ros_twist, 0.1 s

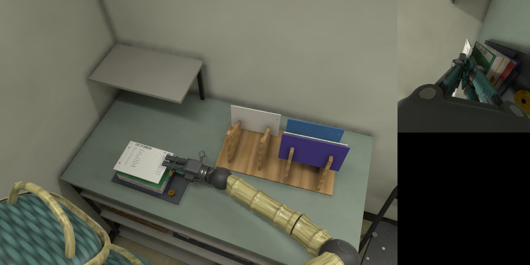R 614 196 101, -2 100 1, 0 1 -100, 3. Base. Camera 91 -293 1213, 51 31 -80, 39 -92 -11

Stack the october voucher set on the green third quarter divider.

twist: {linear: {x: 0.002, y: -0.003, z: -0.024}, angular: {x: 0.00, y: 0.00, z: 0.00}}
gripper: {position: 0.000}
cmd_vel: {linear: {x: 0.000, y: 0.000}, angular: {z: 0.00}}
